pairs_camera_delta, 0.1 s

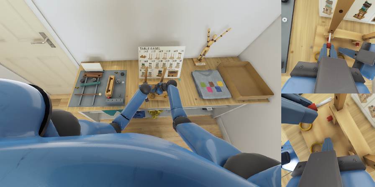R 110 -23 942, -55 20 81, 35 -83 44, 0. L 38 -51 885, 3 -11 99, 100 4 -3, 12. Base. Camera 1593, 0 -48 -87

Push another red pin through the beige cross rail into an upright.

R: position x=+0 y=+11 z=+8 rotation rx=-1.3 ry=+0.4 rz=-0.4 grip=+1 | L: position x=+0 y=+0 z=+2 rotation rx=-0.1 ry=+0.0 rz=+0.0 grip=-12 | base forward=+0 left=+0 turn_left=+0.0
